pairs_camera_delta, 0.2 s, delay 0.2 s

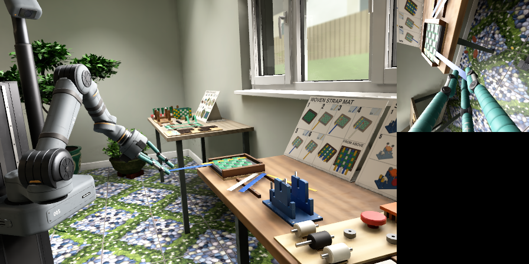R -123 147 1195, 74 59 31, -7 53 -85, 23. Base. Camera 384, -8 -98 -17

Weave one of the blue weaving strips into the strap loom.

position x=+41 y=-6 z=+11 rotation rx=+0.0 ry=+0.0 rz=-0.1 grip=-3 | base forward=+0 left=+0 turn_left=+0.0
